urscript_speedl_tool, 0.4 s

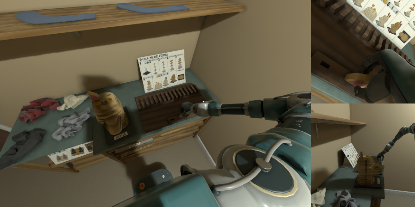R 203 653 392, 0 100 -1, -34 1 94, 30, tips 15 24 124, 23 69 125, 6 69 125, -10 40 66, -21 39 59. Base. Head -20 53. Camera 717, 0 80 60, 100 0 0

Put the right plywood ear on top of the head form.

speedl(in_tool([0.000, -0.001, 0.000, 0.00, 0.00, 0.00]), a=5)
rq_move(208)
set_thumb([0.000, 0.015, 0.000])
set_index([0.000, -0.014, 0.000])
set_middle([0.000, -0.017, 0.000])
set_ring([0.000, 0.000, 0.000])
set_little([0.000, 0.000, 0.000])
set_base([0.000, 0.000, 0.000])
set_head([0.00, 0.00])
